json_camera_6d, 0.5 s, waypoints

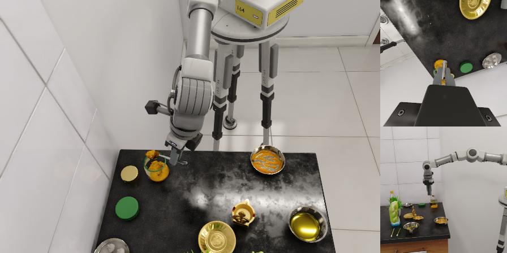R -37 79 756, -18 55 81, -52 65 -55, 7. Camera 1677, -8 -59 -80
{"arm": {"position": [-0.037, 0.079, 0.756], "rotation": [0.833, 0.526, -0.173, -0.524, 0.648, -0.553], "gripper": 0.007}}

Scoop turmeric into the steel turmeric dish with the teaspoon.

{"arm": {"position": [-0.011, 0.079, 0.756], "rotation": [0.832, 0.526, -0.173, -0.524, 0.647, -0.553], "gripper": 0.000}}
